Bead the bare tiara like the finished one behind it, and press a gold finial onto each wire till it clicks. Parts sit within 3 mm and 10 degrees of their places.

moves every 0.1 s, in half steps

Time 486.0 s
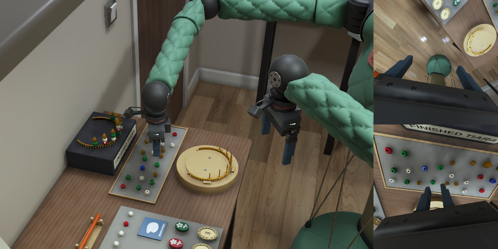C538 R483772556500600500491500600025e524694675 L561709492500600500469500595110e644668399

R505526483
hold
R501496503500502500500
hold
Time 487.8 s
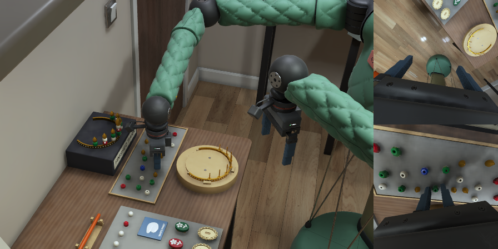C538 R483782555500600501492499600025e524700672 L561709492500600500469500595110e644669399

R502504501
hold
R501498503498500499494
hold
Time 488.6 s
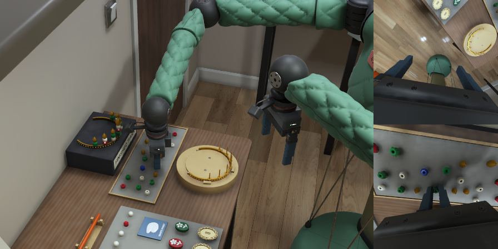C538 R483783555501600500492500600015e524701672 L561709492500600500469500595110e644669399

hold
hold
R504496500
R515482495
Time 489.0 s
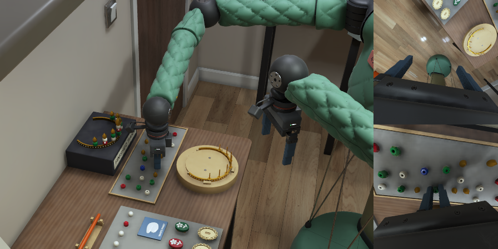C538 R483783555500600500492500600015e524701672 L561709492500600500469500595110e644669399

R529466488
R548450477
R567442467
R579442461
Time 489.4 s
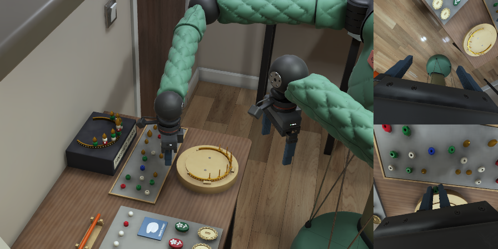C538 R492774550499600500492500600015e524697671 L561709492500600500469500595110e644669399

R582448458501500498500
R583454456e490484457
R585458455
R587468456
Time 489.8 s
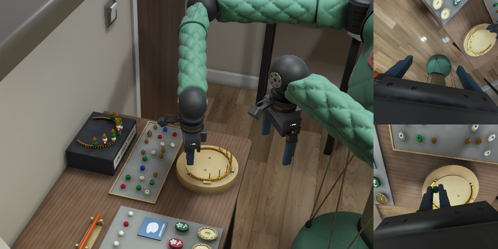C538 R511764540500600500492500600015e522693666 L561709492500600500469500595110e644669399

R584480459
R571494464
R551504475
R529506488
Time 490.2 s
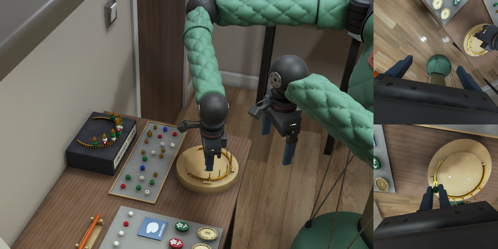C538 R523764533500600500492500600015e521693658 L561709492500600500469500595110e644669399

hold
hold
hold
R501508503
R503518503
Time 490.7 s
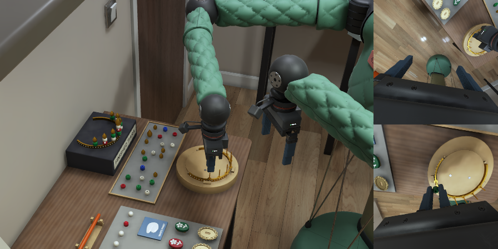C538 R524765532500600500492500600015e521694658 L561709492500600500469500595110e644669399

R503522503
R501522503
R501526503
R501528503
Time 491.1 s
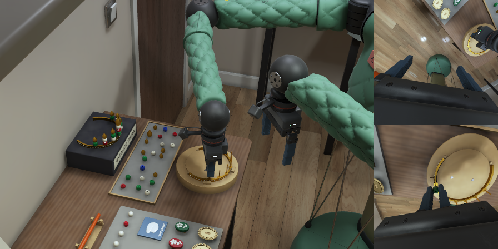C538 R525770532500600500492500600015e521697658 L561709492500600500469500595110e644669399

R501522503
R501514503
hold
R501500503
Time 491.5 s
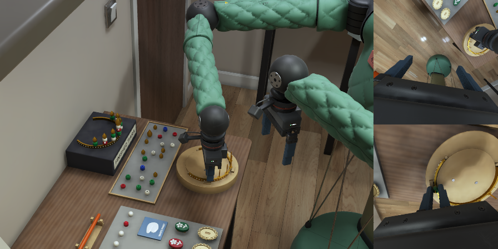C538 R524774533500600500492500600015e521699658 L561709492500600500469500595110e644669399

hold
hold
R502496501500500500510
hold
hold
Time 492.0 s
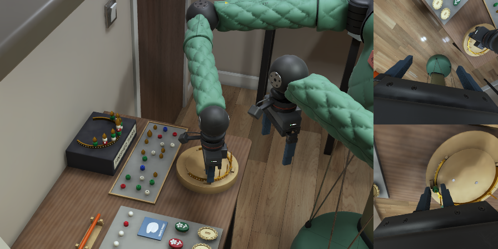C538 R524774532500600500492500600025e521699657 L561709492500600500469500595110e644669399

R501498503
R501486503
R501462503
R495450517
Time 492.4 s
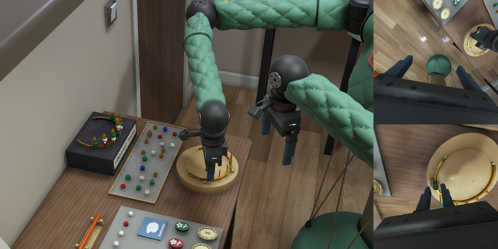C538 R524771532500600500492500600025e521698658 L561709492500600500469500595110e644669399

R484458545
R470476574
R462492593e515492575
R457502599e519496581
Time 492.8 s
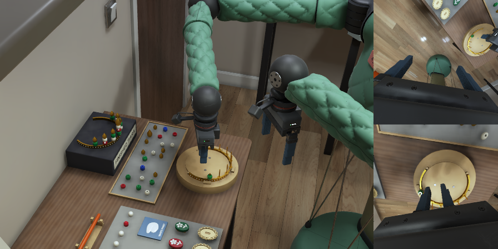C538 R518766548500600500492500600025e523694670 L561709492500600500469500595110e644669399

R457506601e523498583
R460510598
R457514599
R457516601
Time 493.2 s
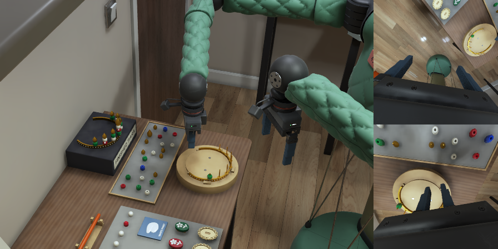C538 R509769568500600500492500600025e529693689 L561709492500600500469500595110e644669399

R457518601
R457518599
R459520596e530500560
R463522584
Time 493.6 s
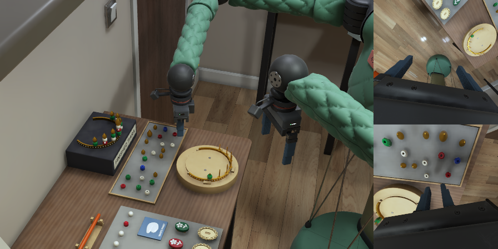C538 R501773585500600500492500600025e536694705 L561709492500600500469500595110e644669399

R473520567
R485512542
R494504519
R498498504
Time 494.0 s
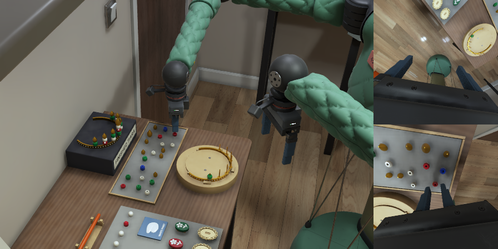C538 R497776595500600500492500600025e540694712 L561708492500600500469500595110e644669399

hold
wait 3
R503496499
R503496497
hold
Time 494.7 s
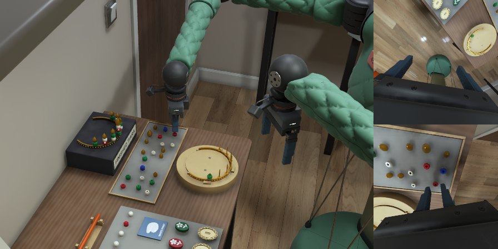C538 R497776595500600500492500600025e540694711 L561709492500600500469500595110e644669399

hold
R502498501
R502500501
R501512503
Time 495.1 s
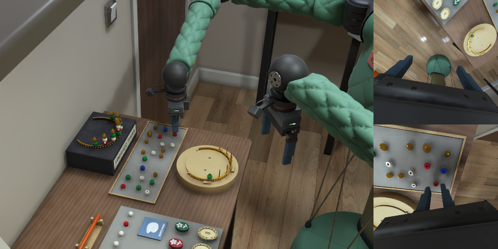C538 R497776595500600500492500600025e540694711 L561709492500600500469500595110e644669399

R501526503
R501534503
R502532501
R503520499
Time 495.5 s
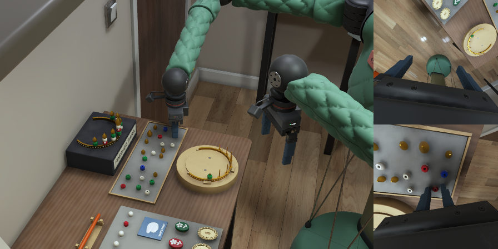C538 R497783595500600500492500600025e540697711 L561709492500600500469500595110e644669399

hold
hold
R502496501500500500494
hold
hold
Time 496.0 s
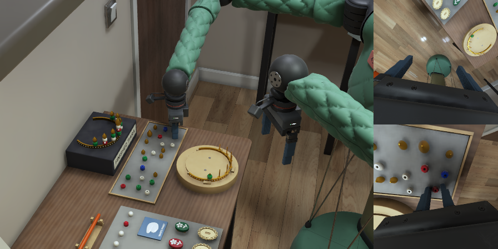C538 R497784595500600500492500600020e540698710 L561709492500600500469500595110e644669399

R502498501500500500494
hold
R502498501499500502495
hold
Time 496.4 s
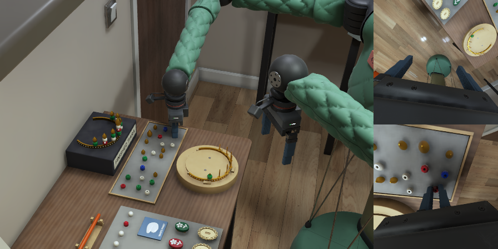C538 R497784595500600500492500600015e540698710 L561709492500600500469500595110e644669399

R502498501500500500495
R505496498500500500504
R510484485
R519468469
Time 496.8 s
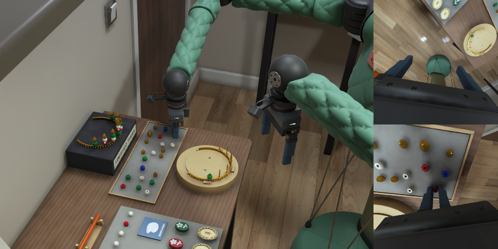C538 R497783594500600500492500600015e539698710 L561709492500600500469500595110e644669399

R532456448
R543452431e470490447
R550452421e465488436
R551454417e464488429
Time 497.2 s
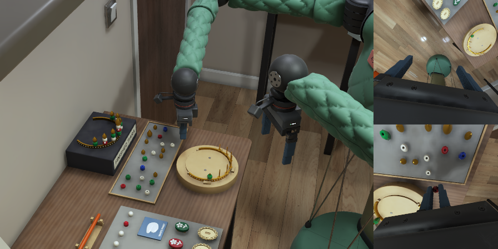C538 R505774581499600500492500600015e535695702 L561708492500600500469500595110e644669399

R551458417
R552458415
R552462415
R551468417
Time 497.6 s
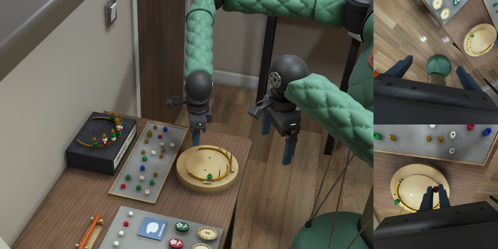C538 R515766564500600500492500600015e529693688 L561709492500600500469500595110e644669399

R553470413
R553476413e472494409
R553482413
R550490419
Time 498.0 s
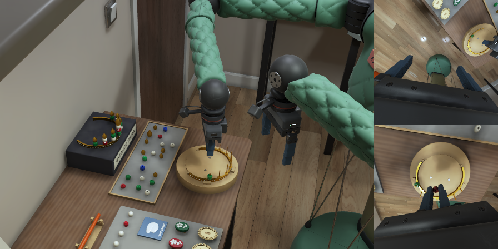C538 R525761545500600500492500600015e523691671 L561709492500600500469500595110e644669399

R542500433
R530506452
R518504477
hold
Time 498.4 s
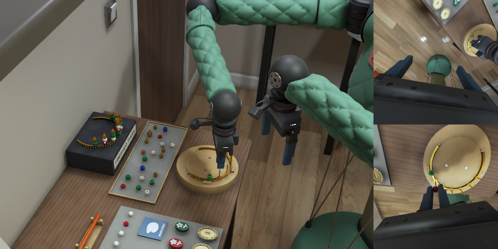C538 R532762535500600500492500600015e521693659 L561709492500600500469500595110e644669399

hold
hold
hold
hold
